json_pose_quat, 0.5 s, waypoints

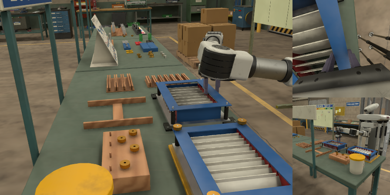R 477 -371 76, 0 0 -100, -100 1 0, 40. Base. Camera 897 719 488, -11 -93 -36, -99 13 -3
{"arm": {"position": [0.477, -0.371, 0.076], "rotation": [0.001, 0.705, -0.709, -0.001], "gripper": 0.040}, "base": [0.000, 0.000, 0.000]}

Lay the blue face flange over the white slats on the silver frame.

{"arm": {"position": [0.477, -0.371, 0.068], "rotation": [-0.004, 0.705, -0.710, 0.004], "gripper": 0.000}}
